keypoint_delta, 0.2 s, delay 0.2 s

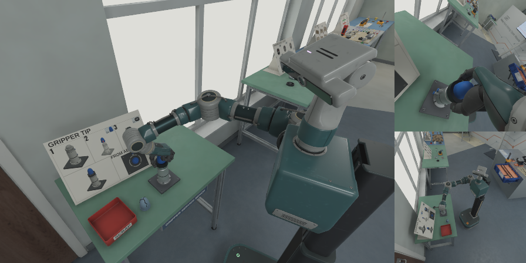R -152 704 649, 0 100 -1, 79 0 61, 54, tips 16 12 125, 24 82 126, 6 80 126, -10 43 56, -22 42 51. Base. Camera 844, 1 63 78, 100 -1 0

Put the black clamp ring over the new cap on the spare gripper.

R501501501514499469485500532t500491500i500508500m500510500r500500503l501499501 B500500500
